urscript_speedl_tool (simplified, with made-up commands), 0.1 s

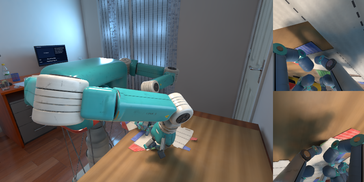R 67 383 431, -20 92 35, -46 -40 80, 6, tips 0 0 123, 19 0 91, 0 19 91, -19 0 91. L 35 400 532, -12 85 -52, 49 50 71, 4, tips 0 -1 122, 19 0 91, 0 -19 91, -19 0 91. Base. Camera 1220, -1 34 94, 100 3 0

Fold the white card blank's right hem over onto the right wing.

right: speedl(in_tool([0.006, -0.044, 0.028, 0.18, 0.06, 0.02]), a=5)
right: rq_move(243)
right: set_thumb([0.000, 0.000, 0.000])
right: set_index([0.000, 0.000, 0.000])
right: set_middle([0.000, 0.000, 0.000])
right: set_ring([0.000, 0.000, 0.000])
left: speedl(in_tool([0.000, 0.000, 0.000, 0.00, 0.00, 0.00]), a=5)
left: rq_move(199)
left: set_thumb([0.000, 0.016, 0.003])
left: set_index([0.000, 0.000, 0.000])
left: set_middle([0.000, 0.000, 0.000])
left: set_ring([0.000, 0.000, 0.000])
set_base([0.000, 0.000, 0.00])
